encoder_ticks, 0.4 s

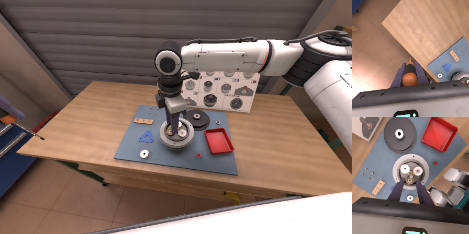R joints 97 19 -94 98 96 -88 153, 430 -36 133, 0 0 -100, -97 -25 0, 42. L joints 115 71 -90 99 102 -111 71, 409 401 271, 0 0 -100, 64 -77 0, 29. Torso joints 382. Base. Head -8 49. Camera 147 -11 508, 65 -9 -75, -14 -99 0
3151,2268,981,3157,3144,1051,3792,42,3351,2853,1023,3180,3211,784,2853,29,382,0,0,2048,1955,2605

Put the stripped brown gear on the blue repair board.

3112,2268,957,3161,3102,1083,3795,42,3352,2853,1023,3179,3211,784,2853,0,383,0,0,2048,1955,2605
